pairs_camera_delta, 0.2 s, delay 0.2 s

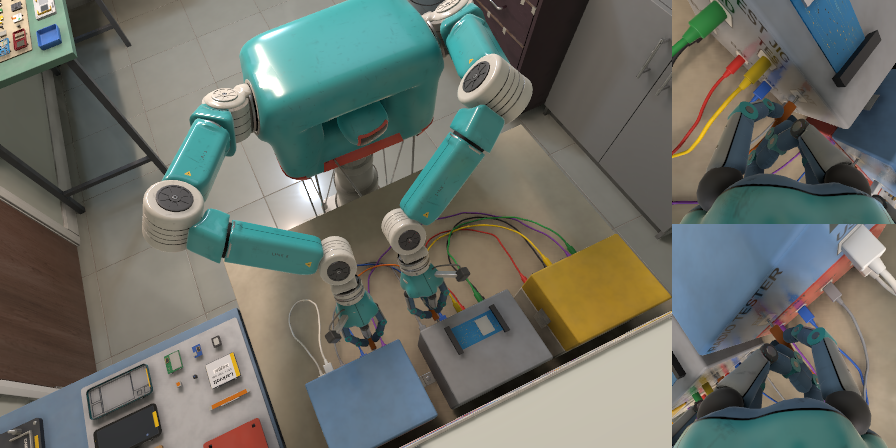R 68 238 894, 32 81 50, -27 -43 86, 0, tips 0 24 80, 8 0 121, 0 -5 97, -12 0 121. L 202 183 913, 36 79 49, 31 39 -87, 0, tips 0 -24 80, 10 0 120, 0 5 97, -9 0 120. Base. Camera 1021, -13 -44 -89

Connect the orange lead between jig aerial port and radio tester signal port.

R: position x=+2 y=+4 z=-2 rotation rx=+0.0 ry=+0.2 rz=+0.5 thumb thumb_x=+0 thumb_y=+0 thumb_z=+5 index index_x=-15 index_y=+0 index_z=-10 middle middle_x=+0 middle_y=-7 middle_z=-12 ring ring_x=+15 ring_y=+0 ring_z=-9 | L: position x=+2 y=+4 z=-1 rotation rx=+0.1 ry=+0.2 rz=+0.5 thumb thumb_x=+0 thumb_y=+0 thumb_z=+5 index index_x=-15 index_y=+0 index_z=-8 middle middle_x=+0 middle_y=+7 middle_z=-12 ring ring_x=+15 ring_y=+0 ring_z=-8 | base forward=+0 left=+0 turn_left=+0.0
